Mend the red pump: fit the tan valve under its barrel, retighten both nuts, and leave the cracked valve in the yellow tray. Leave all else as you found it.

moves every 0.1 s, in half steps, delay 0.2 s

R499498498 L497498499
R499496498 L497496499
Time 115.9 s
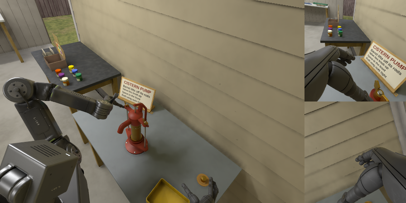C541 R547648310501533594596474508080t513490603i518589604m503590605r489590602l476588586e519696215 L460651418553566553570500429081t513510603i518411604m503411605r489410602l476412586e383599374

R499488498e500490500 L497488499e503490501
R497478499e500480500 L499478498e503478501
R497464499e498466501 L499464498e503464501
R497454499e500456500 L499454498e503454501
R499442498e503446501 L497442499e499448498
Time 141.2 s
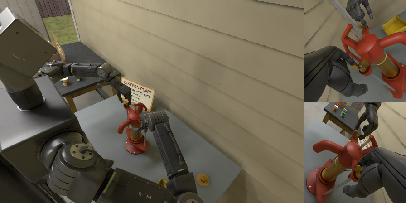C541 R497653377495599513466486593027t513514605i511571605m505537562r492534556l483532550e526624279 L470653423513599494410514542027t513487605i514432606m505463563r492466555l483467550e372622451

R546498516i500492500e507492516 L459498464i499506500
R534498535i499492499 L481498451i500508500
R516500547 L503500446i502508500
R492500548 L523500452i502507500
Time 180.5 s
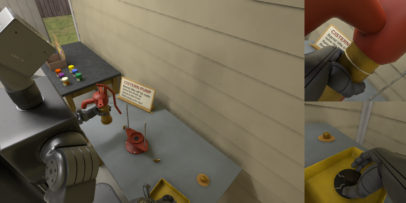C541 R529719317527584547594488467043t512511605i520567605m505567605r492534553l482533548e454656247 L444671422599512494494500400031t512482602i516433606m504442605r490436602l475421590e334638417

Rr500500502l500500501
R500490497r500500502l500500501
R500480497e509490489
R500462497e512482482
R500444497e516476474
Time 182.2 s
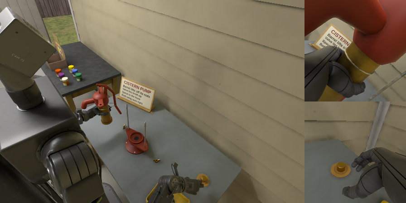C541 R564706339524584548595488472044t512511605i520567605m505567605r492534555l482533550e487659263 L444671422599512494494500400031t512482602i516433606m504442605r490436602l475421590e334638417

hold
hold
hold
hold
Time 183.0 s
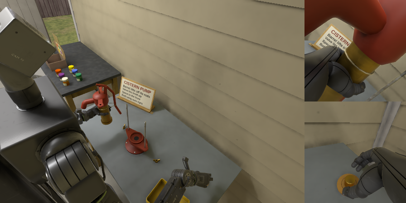C541 R575709344523584549596488474044t512511605i520567605m505567605r492534555l482533550e494660272 L444671422599512494494500400031t512482602i516433606m504442605r490436602l475421590e334638417

R518548497
R507544495
R501530496
hold
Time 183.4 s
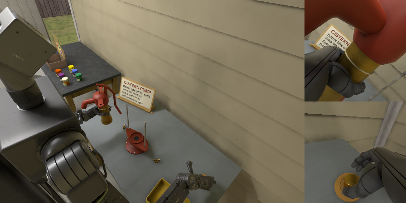C541 R580718344523584549596488474044t512511605i520567605m505567605r492534555l482533550e495662278 L444671422599512494494500400031t512482602i516433606m504442605r490436602l475421590e334638417

hold
hold
hold
R498498499t500503500i500497500m500497500
Rt500505500i500495500m500495500
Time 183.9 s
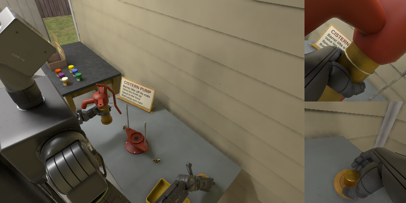C541 R580720344523584549596488474044t512511605i520567605m505567605r492534555l482533550e494662279 L444671422599512494494500400031t512482602i516433606m504442605r490436602l475421590e334638417

hold
Rt500505499i500495500m501495500
Rt500505499i500495500m501495500
Rt500505500m500495500
Ri500496500m500495500
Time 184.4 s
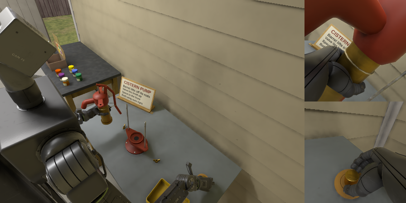C541 R580720344523584549596488474032t513516605i520562605m505561605r492534555l482533550e494662280 L444671422599512494494500400031t512482602i516433606m504442605r490436602l475421590e334638417

Rt500499500i500496500m500495500
Ri500496500m500499500
Rt500504499i499500500m500499499
Rt501512498i499499499m500497498r500500499l500500499
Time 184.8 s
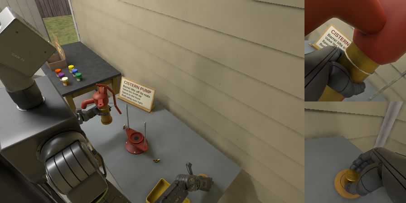C541 R580720344523584549596488474026t513519605i520558605m505557606r492534555l482533550e494662280 L444671422599512494494500400031t512482602i516433606m504442605r490436602l475421590e334638417

Rt501517497i499496499m500494498r500500497l500500498
Rt501516496i499494498m499492497l501500498
Ri499493498l501500498
Ri499492498r500500498l501500498
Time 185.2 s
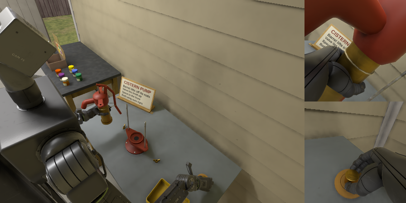C541 R580720344523584549596488474023t513521604i520558605m506557605r492534554l482533549e494662280 L444671422599512494494500400031t512482602i516433606m504442605r490436602l475421590e334638417

Rr500500498
Rr500500498l500500498
hold
Rr500500498l500500498
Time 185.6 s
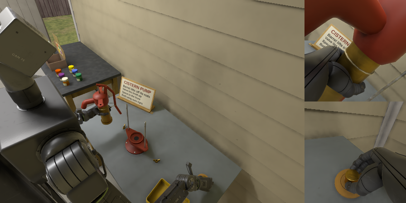C541 R580720344523584549596488474023t513521604i520557605m505556605r492534551l482533546e494662280 L444671422599512494494500400031t512482602i516433606m504442605r490436602l475421590e334638417

R500490497
R500474497
R498448496r500501498l500501499e513484472
R497418497e517476460
R482406501e512474453
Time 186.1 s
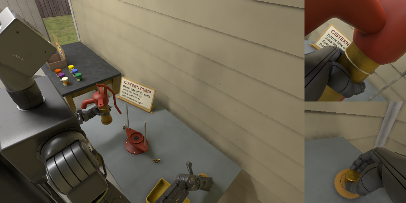C541 R580716344524584549596488474023t513521604i520557605m504556605r492534549l482533544e495662278 L444671422599512494494500400031t512482602i516433606m504442605r490436602l475421590e334638417

R459410506500498500500e501480454
R423430512500496500500e480492455
R386454521500492500500e459506459
R358470526501490498500e442514463
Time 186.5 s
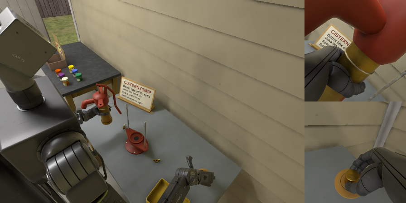C541 R574702345523584548596488474023t513521604i520557605m504556605r492535548l482534544e495658270 L444671422599512494494500400031t512482602i516433606m504442605r490436602l475421590e334638417

R344480531503490500500t500514497r499501499l500501499e434520470
R340482530502490501500e431522477
R338484531502492501500e427524485
R337484530500492500500e425524491
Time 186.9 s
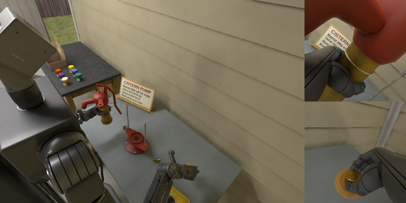C541 R550698350521584550597488479023t512520604i520556605m504556605r491535547l482535543e485661264 L444671422599512494494500400031t512482602i516433606m504442605r490436602l475421590e334638417

R338484531500490500500e423524497
R340484530502490501500e419524501
R340484530502490501500e411524508
R340486533502490501500e378526520
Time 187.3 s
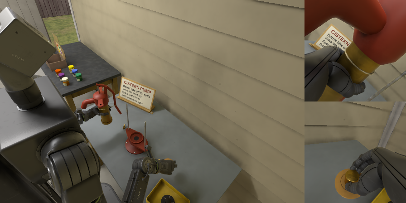C541 R523696355518584550598488484023t512520605i520556605m504556605r491536547l482535543e472665263 L444671422599512494494500400031t512482602i516433606m504442605r490436602l475421590e334638417

R345486536502490501500e351522531
R355486542502492501500e356516541
R369488554501492498500e377510550
R388490569501492498500
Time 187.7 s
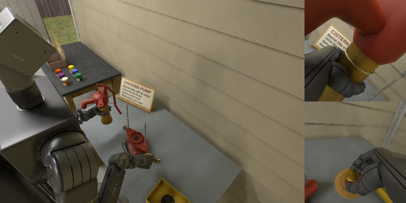C541 R500694361516584551599488489023t512520605i520556605m504556605r491536547l482535543e457668266 L444671422599512494494500400031t512482602i516433606m504442605r490436602l475421590e334638417

R408494582500492500500
R430496590502492501500
R454500594
R483502591502494501500
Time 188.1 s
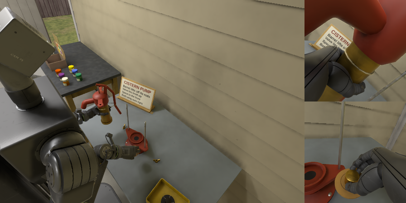C541 R482693373514584552599488493023t512520605i520556605m504556605r491536547l482535543e439670276 L444671422599512494494500400031t512482602i516433606m504442605r490436602l475421590e334638417

R509504587e522518587
R529506582e557520582
R542508578e585518576
R544512564t501515496i499494499m501493498r500501500e583512562
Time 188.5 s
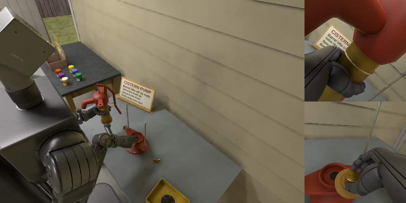C541 R479693389512584552599488496023t512520605i520556605m504556605r491536547l482535543e437673291 L444671422599512494494500400031t512482602i516433606m504442605r490436602l475421590e334638417

R531522541e558506539
R518524519
hold
hold
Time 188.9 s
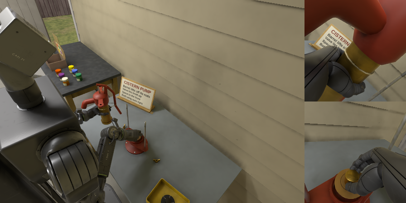C541 R486697400512584552599488496023t511521604i520557605m506556605r491536547l482535543e450675302 L444671422599512494494500400031t512482602i516433606m504442605r490436602l475421590e334638417

R501500496
hold
hold
Rt503515496m499492497
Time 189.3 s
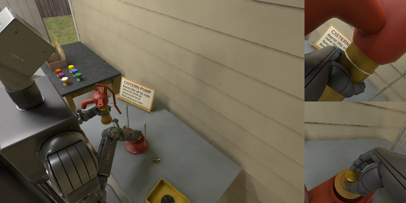C541 R486698400512584553599488496023t511521604i520557605m506556605r491536547l482535543e451675303 L444671422599512494494500400031t512482602i516433606m504442605r490436602l475421590e334638417

hold
hold
R499496494
hold
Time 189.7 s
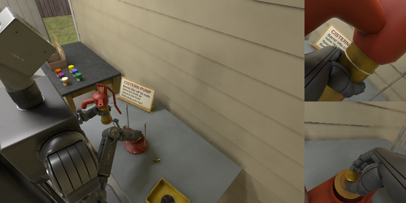C541 R486698400512584553599488496023t512521605i520557605m505556605r491536547l482535543e451675302 L444671422599512494494500400031t512482602i516433606m504442605r490436602l475421590e334638417

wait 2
R500502497
R501508496
R501512496
R499514494
